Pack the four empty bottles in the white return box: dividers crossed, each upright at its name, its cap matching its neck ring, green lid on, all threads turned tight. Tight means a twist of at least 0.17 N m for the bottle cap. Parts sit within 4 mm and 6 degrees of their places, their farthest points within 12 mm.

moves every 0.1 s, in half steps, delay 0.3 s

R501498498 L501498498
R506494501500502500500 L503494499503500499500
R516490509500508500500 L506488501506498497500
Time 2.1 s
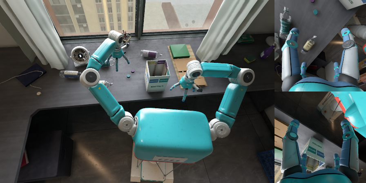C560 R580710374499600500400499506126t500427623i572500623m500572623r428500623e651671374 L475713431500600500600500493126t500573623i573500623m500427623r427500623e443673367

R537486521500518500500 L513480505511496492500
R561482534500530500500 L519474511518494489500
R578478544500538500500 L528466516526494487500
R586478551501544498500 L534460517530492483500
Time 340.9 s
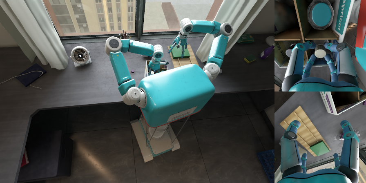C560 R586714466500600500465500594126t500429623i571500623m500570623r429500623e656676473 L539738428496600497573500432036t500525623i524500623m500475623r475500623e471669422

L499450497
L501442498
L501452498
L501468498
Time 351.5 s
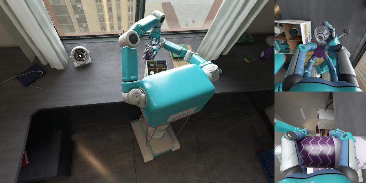C560 R531747475436503423553575459072t500454622i538500622m500539622r458500622e622739472 L541709477500600500420500560024t500518623i520500623m500480623r483500622e495654421

Rm498482496 Lt501483491m504525487r520501489
Rm498482496 Lt501483491m504525486
Ri482500497m498482497 L499498497503500499500t501483491m504525486
Rm498482497 L491498495509500500500t501483491m504525486
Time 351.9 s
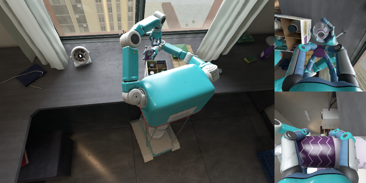C560 R530746473436498423553570453072t500454622i538500622m500539622r458500622e622744470 L542711477500600500417500556024t500518623i520500623m500480623r483500622e497655421

Rm498482496 L482500492517500503500t501483491m504525486
Rm498481496 L473502487528500504500t501483491m504525486
Rm497481496 L468506484532500504500t501483491m504525487
Rm497482496 L475510488524500502500t501483491m505525487r520501489
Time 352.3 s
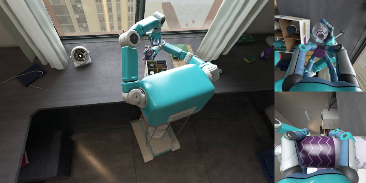C560 R530746473436498423553571453072t500454622i538500622m500539622r458500622e622744470 L541711476500600504417497556024t500518623i520500623m500480623r483500622e495653419

Rm497482496 L486516492515500502500t501483491m505525486r520501489
Rm497482496 L495514497t501483491m505525486r520501489
R501498498m497482496 L498510499t501483491m505525486r520501489
Rm497482496 Lt501483491i473501484m505525486r520501489
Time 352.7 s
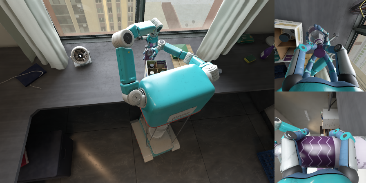C560 R530746472436498423553571454072t500454622i538500622m500539622r458500622e622744470 L535713475498597523417485554024t500518623i520500623m500480623r483500622e487646413

Rm497482496 L502502501t501483491m505525486r520501489
Rm497482496 L500500504t501483491i473501484m505525486r520501489
Rm497482496r521500496 L501498507t501483491i473501484m505525486r520501489
Rm497482496r520500497 L503498506496500500500t501483491i473501484m505525486r520501489
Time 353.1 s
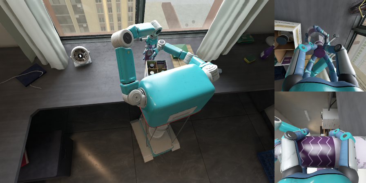C560 R530746473436498423553571454072t500454622i538500622m500539622r458500622e622744470 L534716475497597525417484554024t500518623i520500623m500480623r482500622e486646412

Rm497482496 L507498504491500500500t501483491i473501484m505525486r520501489
Rm497482496 L500498500489500499500t501482490i471501482m505526485r522501488
Rm497482496 L491498500489500499500t501480488i468501479m505529482r525501485
Rm497482496 L496500500485500498500t501479488i467501478m504530481r526501484
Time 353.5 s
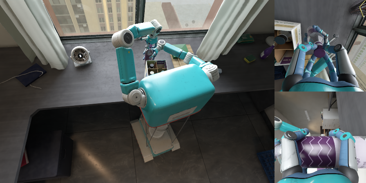C560 R530746473436497423553570453071t500454622i538500622m500539622r459500622e622744470 L534716476497597522417485554024t500518623i520500623m500480623r482500622e487647413

Rm497482496 L505500503482500499500t501479488m504530481
Rm497482496 L507500504480500498500t501478487i466501477m504532480r528501482
Rm497482496 L502500501481500496500t501477486i465501475m504533478r529501481
Rm497482496 L497504496488500498500t501477486m504533478
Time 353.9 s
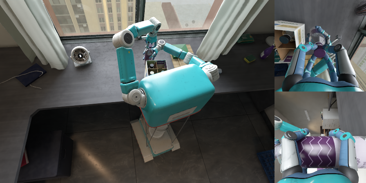C560 R530746473436498423553570453071t500454622i538500622m500539622r459500622e622744470 L534716476498599512417492555024t500517622i519500623m500480623r482500622e487650416

Rm497482496 L497506496t501477486m504533478
Rm497482496 L500504496t501477486i466501476m504533478
Rm497482496 Lt501477486m504533478
Rm497482496 Lt501477486m504533478
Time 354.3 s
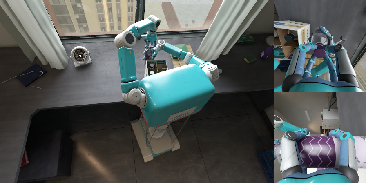C560 R530746473436497423553571453071t500454622i538500622m500538622r459500622e622744470 L534717477500600501417499556024t500517622i519500623m500480623r482500622e489655420

Rm497482496 Lt501477486m504533478r529501480
Rm497482496 L501496498500504500500t501477486i466501475m504533478r529501480
Rm497482496 L501498498500520500500t501477486i466501475m504533478r529501480
Rm497482497 L501500498500542500500t501477486i466501476m504533478r529501480
Rm497482497 L501500498499568502500t501477486i467501477m504533478r529501480
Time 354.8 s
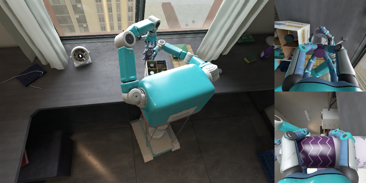C560 R530746473436498423553571454071t500454622i538500622m500538622r460500622e622744470 L534718476500600501417499556024t500517622i519500623m500480623r482500622e489655420

Rm497482496 L502500497499586502500t501477486i467501477m504533478r529501480
Rm497482496 L502500497500594500500t501477486m504533478r529501480
Rm497482496 L500498496502596501500t501477486i467501477m504532478
Rm497482496 L500498496502596501500t501477486i467501477m504532478
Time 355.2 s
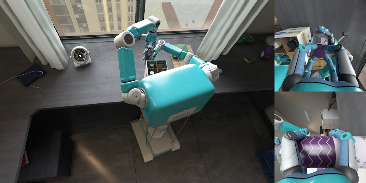C560 R530746473436498423553571454071t500454622i538500622m500538622r460500622e622744470 L534718476499600500437499578024t500517622i519500622m500480623r482500622e488657421

Rm497482496 L502500497499596502500t501477485i466501476m504532478r529501480
Rm497482496 L501500498499596502500t501477486i467501477m504532479r529501481
Rm497482496 L501500498500596500500t501477486i467501477m504532479r529501481
Rm497482496 L500498496500596500500t501477486i467501477m504532478r529501480
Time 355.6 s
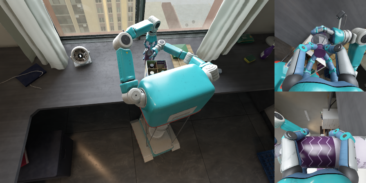C560 R530746472436498423553571454071t500455622i538500622m500538622r460500622e622744470 L534718476500600501503499600024t500518622i519500622m500481623r482500622e485661423

Rm497482496 L500498496499596502500t501477486i467501477m504532478r529501480
Rm497482496 L499500497499596502500t501477486i467501477m504532478r529501480
Rm497482496 L499500497500596500500t501477486i467501477m504532478r529501480
Rm497482496 L499500497500596500500t501477486i467501477m504532479r529501481
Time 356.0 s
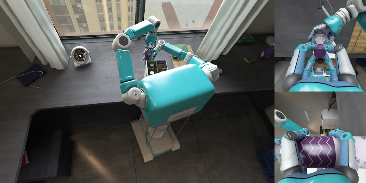C560 R530746473436498423553571454071t500455622i538500622m500538622r460500622e622744470 L534718476500600501568499573024t500517622i519500622m500481623r482500622e483665425

Rm497482496 L499498497499596502500t501477486i467501477m504532479r529501481
Rm497482496 L499498497499594502500t501477486i467501477m504532479r529501481
Rm497482497 L499500497500594500500t501477486i467501477m504532478r529501480
Rm497482497 L499500497500596500500t501477486i467501477m504532478r529501480
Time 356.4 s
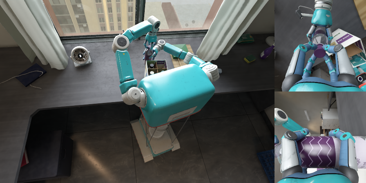C560 R530746473436498423554571454071t500454622i538500622m500538622r460500622e622744470 L534719476500600501600500510024t500517622i519500622m500481623r482500622e481669426

Rm497482496 L499498497502596501500t501477486i467501477m504532478r529501480
Rm497482496 L499498497499596502500t501477486i467501477m504532479r529501481
Rm497482496 L498498499499596502500t501477486i467501477m504532479r529501481
Rm497483496 L500500500500596500500t501477486i467501477m504532479r529501481
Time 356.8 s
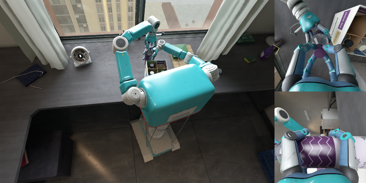C560 R530746473436498423554571454071t500455622i538500622m500538622r460500622e622744470 L534719476500600501582501443024t500517622i519500623m500480623r482500622e481673427

Rm497483496 L501500498500596500500t501477486i467501477m505532478r529501480
Rm497483496 L499500497499594502500t501477486i467501477m505532478r529501480
Rm497483497 L501500498501580503500t501477486i467501477m505532479r529501481
Rt500513498m497483497 L501500498500558500500t501477486i467501477m505532479r529501481
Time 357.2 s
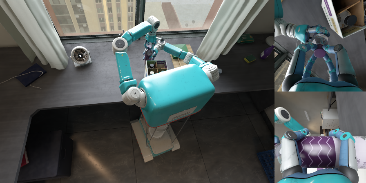C560 R530746473436498423554570454071t500454622i538500622m500538622r460500622e622744470 L534719476500600501524501403024t500517622i519500622m500480623r482500622e480676428

Rm497483497 L501498498500532500500t501477486i467501477m505532478r529501480
Rm497482496 L500498500500512500500t501477486i467501477m505532479r529501481
Rm498482497 L501498498t501477486i467501477m505532479r529501481
Rm498482497 Lt501477486i467501477m505532478r529501480
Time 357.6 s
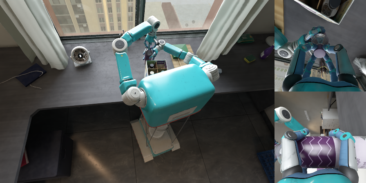C560 R530746473436498423554571454071t500455622i538500622m500538622r460500622e622744470 L534719476499600501466500406024t500517622i519500622m500480623r482500622e480678429

Rm498482497 Lt501481489i472501483m502527484r524501485
Rm498482496 Lt500492496i488500495m502511495r510500495
Rm498482496 Lt500501500i501500500m500499500r499500500
Rm498482496 Lt500502500i502500500m500498500r498500500
Rm498482497 Lt500503500i503500500m500498500r497500500
Rm498482497 Lt500504500i503500500m500497500r497500500
Rm498482497 Lt500506500i505500500m500495500r494500500
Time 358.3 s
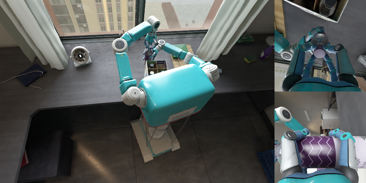C560 R530746473436498423553571454070t500455622i538500622m500538622r460500622e622744470 L534719476500600501461500408028t500519623i522500623m500478623r480500623e480678429

Ri482501496m498482496r519501496 Li504500500m500495500
Ri482501496m498482496r519501496 Lm500498500
Ri482501496m498482496r519501496 Lt500502500i501500500
Ri482501496m498482497r518501497 L501496498500498500500
Ri482501496m498482497r518501497 L501494498500478500500
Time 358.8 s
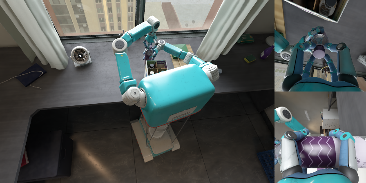C560 R530746473436498423553571454070t500455622i538500622m500538622r460500622e622744470 L534719476499600501461500408038t500525623i526500623m500474623r476500623e480678429

Ri482501496m498482497r518501497 L501492498500452500500
Ri482501496m498482496r518501497 L501494498502422501500
Ri482501496m498482496r518501497 L499496497503396499500
Ri482501496m498482496r518501496 L499496497501384498500
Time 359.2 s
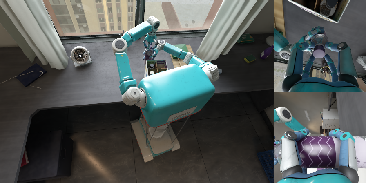C560 R530746473436498423553571453070t500455622i538500622m500538622r460500622e622744470 L534719476500600500468500405040t500527623i527500623m500473623r474500623e480678429

Ri482501496m498482496r518501496 L501496498501382498500
Ri482501496m498482497r518501497 L501498498500382500500
Ri482501496m498482497r518501497 L502498497501380498500e503480495
Ri482501496m498482497r518501497 L501496498501380498500
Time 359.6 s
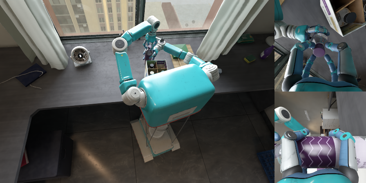C560 R530746473436498423553571453070t500455622i538500622m500538622r460500622e622744470 L533718476500600501537501407040t500527623i527500623m500473623r474500623e480675428

Ri482501496m498482496r518501497 L501496498501382498500
Ri482501496m498482496r518501497 L501498498500382500500
Ri482501496m498482496r518501497 L501496498500380500500
Ri482501496m498482497r518501497 L501496498501380498500
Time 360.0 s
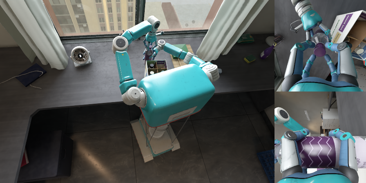C560 R530746473436498423553571453070t500455622i538500622m500538622r460500622e622744470 L534718476500600501595501470040t500527623i527500623m500473623r474500623e481672427

Ri482501496m498482497r518501497 L499496497501382498500
Ri482501496m498482497r518501497 L499498497500382500500
Ri482501496m498482496r518501497 L501498498500380500500e510474490
Ri482501496m498482496r518501497 L503496499503382499500
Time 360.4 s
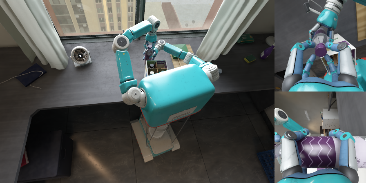C560 R530746473436498423553571453070t500455622i538500622m500538622r460500622e622744470 L534718476500600501583500555040t500527623i527500623m500473623r474500623e482668426

Ri482501496m498482496r518501497 L501496498503382499500
Ri482501496m498482496r518501497 L499498497501382498500
Ri482501496m498482497r518501497 L501496498501382498500
Ri482501496m498482497r518501497 L501496498500382500500
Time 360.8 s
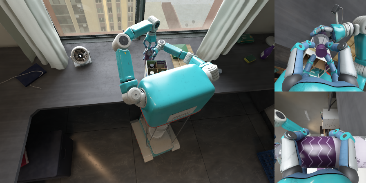C560 R530746473436498423553571453070t500455622i538500622m500538622r460500622e622744470 L534718476500600501510499599040t500527623i527500623m500473623r474500623e483663424

Ri482502496m498482496r518502497 L502496497498382499500
Ri482502496m498482496r518502497 L501496498501380498500
Ri482502496m498482496r518502497 L501498498501384498500
Ri482502496m498482496r518502497 L501498498501404498500
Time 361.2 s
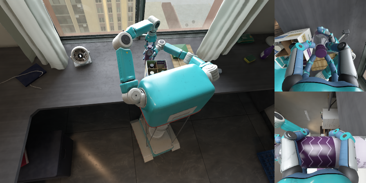C560 R530746473436498423553571453070t500455622i538500622m500538622r460500622e622744470 L533718476499600501429499571040t500527623i527500623m500473623r474500623e486659422

Ri482502496m498482496r518502497 L501496498500430500500
Ri482502496m498482496r518502497 L501496498500460500500e513488493
Ri482502496m498482497r518502497
Ri482502496m498482497r518502497 L501498498500498500500
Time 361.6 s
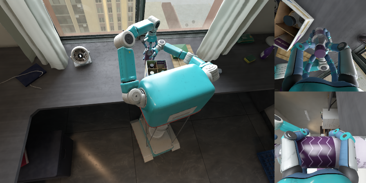C560 R530746473436498423553571454070t500455622i538500622m500538622r460500622e622744470 L534718476500600501400500496040t500527623i527500623m500473623r474500623e488655420

Ri482502496m498482496r518502497
Ri482502496m498482496r518502497 Lt500498500i497500500m500503500r502500500
Ri482502496m498482496r518502497 Lt500496500i495500500m500505500r504500500
Ri482502496m498482496r518502497
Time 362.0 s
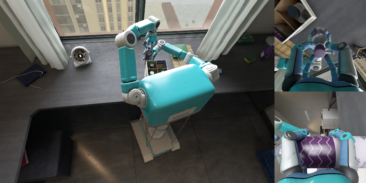C560 R530746473436498423553571453070t500455622i538500622m500538622r460500622e622744470 L534718476500600501402500478040t500527623i527500623m500473623r474500623e490653419

Ri482502496m498482496r518502497 L499496497t500496500i495500500m500505500r504500500
Ri482502496m498482496r518502497 Lt500496500i495500500m500505500r504500500
Ri482502496m498482497r518502497 Lt500496501i495500500m500500499r504500501
Ri482502496m498482497r518502497 Lt500496500i497500500m500500499r504500500
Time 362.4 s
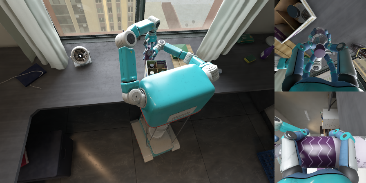C560 R530746473436498423553571454070t500455622i538500622m500538622r460500622e622744470 L534718476500600501402500479034t500524623i523500623m500477623r477500623e490653419

Ri482502496m498482496r518502497 Lt500496500i500500499r499500500
Ri482502496m498482496r518502497 Lt500495500i500500499
Ri482502496m498482496r518502497 Lt500496498i491500497m500507498r508500497
Ri482502496m498482496r518502497 Lt500487492i476500488m500522489r523500488
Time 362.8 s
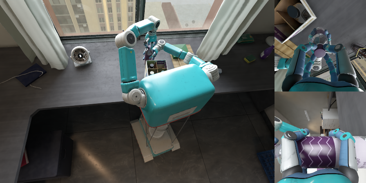C560 R530746473436498423554570454070t500455622i538500622m500538622r460500622e622744470 L534718476500600501402500479029t500519623i520500624m500477623r479500624e490653419

Ri482502496m498482496r518502497 Lt500478485i466500477m500535477r534500477
Ri482502496m498482496r518502497 Lt500476483i464500472m500538473r537500473
Ri482502496m498482496r518502497 Lt500477485i465500473r536500474
Ri482502496m498482496r518502497
Ri482502496m498482496r518502497 Lt500478486
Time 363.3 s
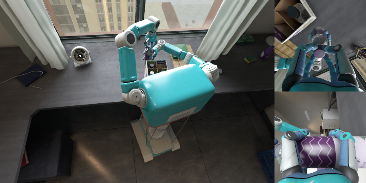C560 R530746473436498423553571453070t500455622i538500622m500538622r460500622e622744470 L533718476499600501402500479024t500515622i518500623m500478623r481500622e490653419

Ri482502496m498482496r518502497 L501496498500502500500
Ri482502496m498482496r518502497 L501496498500518500500
Ri482502496m498482496r518502497 L501496498502540501500
Ri482502496m498482496r518502497 L501496498502568501500
Rt500512499i482502496m498482496r518502497 L502496497499590502500
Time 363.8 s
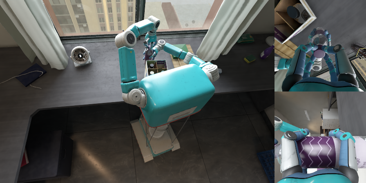C560 R530746473436498423553571454070t500455622i538500622m500538622r460500622e622744470 L533718476500600500402500481023t500514621i517500622m500478622r482500622e490654419

Ri482502496m498482496r518502497 L502498497499598502500i465499474r535499475
Ri482502496m498482496r519502497 L501498498499600502500i465499474r535499475
Ri482502497m498482497r519502497 L502496497499602502500i465499474r535499475
Ri482502497m498483497r519503497 L502496497499602502500i465498474r535498475
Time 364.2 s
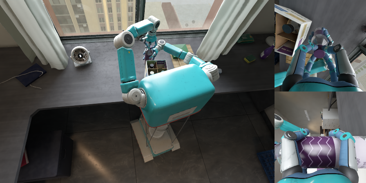C560 R530746472436498423553571454070t500455622i538500622m500538622r460500622e622744470 L533718476499600501406499535023t500515621i517500622m500478622r482500622e488656421

Ri482503496m498482496r519503496 L502498497500602500500i465498474r535498475
Ri482503496m498482496r519503496 L500498496500602500500i465498474r535498475
Ri482503496m498482496r519503496 L500498496499602502500i465498474r535498475
Ri482503496m498483496r519503496 L500498496499602502500i465498474r535498475
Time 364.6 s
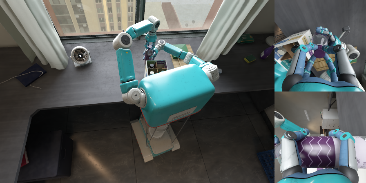C560 R530746472436498423553571454070t500455622i538500622m500538622r459500622e623744470 L534718476499600501456499590023t500515622i517500622m500478622r482500622e485661423

Ri482503497m498483497r519503497 L500498496499602502500i465498474r535498475
Ri482503497m498483497r519503497 L500498496501602503500t500479486i465498474r535498475
Rt500513499i482503497m498483497r519503497 L499498497501602503500i465498474r535498475
Ri482503496m498483497r519503497 L499498497499602502500i465498474r535498475e497512505
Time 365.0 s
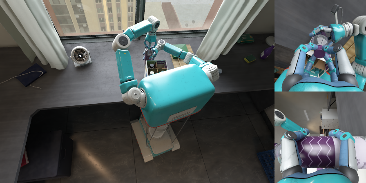C560 R530746472436499423554571454070t500455622i538500622m500538622r460500622e623744470 L534719476500600501530499595023t500515622i517500622m500478622r482500622e483665425

Ri482503496m498483497r519503497 L499498497499602502500i465498473r535498474
Ri482503496m498483497r519503496 L497498496500602500500i465497473r535497474
Ri482503496m498483496r519503496 L497498496500602500500i465497473r535497474
Ri482503496m498483496r519503496 L497498498501602503500i465497473r535497474
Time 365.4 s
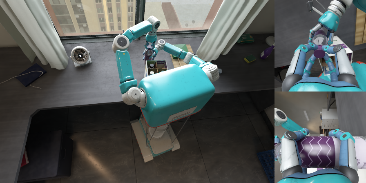C560 R530746472436499423554571454070t500455622i538500622m500538622r460500622e622744470 L534719476500600501588500548023t500515621i517500622m500478622r482500622e482669426

Ri482503496m498483496r519503496 L498498499501602503500i465497473r535497474
Ri482503497m498483497r518503497 L498498499499602502500i465497473r535497474
Ri482503497m498483497r518503497 L497498498499602502500i465497473r535497474
Ri482503497m498483497r518503497 L497498498499602502500i465497473r535497474
